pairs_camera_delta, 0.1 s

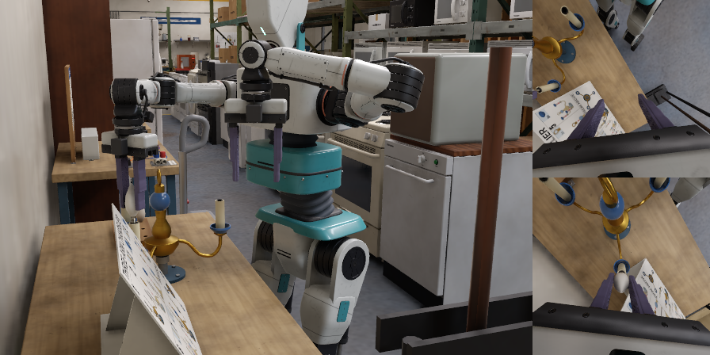R -313 60 1326, 0 98 22, 88 11 -45, 33. L -22 -4 1239, 0 98 22, 99 2 -10, 78. Base. Camera 597, 0 -98 -22

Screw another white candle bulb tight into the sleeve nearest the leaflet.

R: position x=+0 y=+6 z=+1 grip=-8 | L: position x=+0 y=+0 z=+0
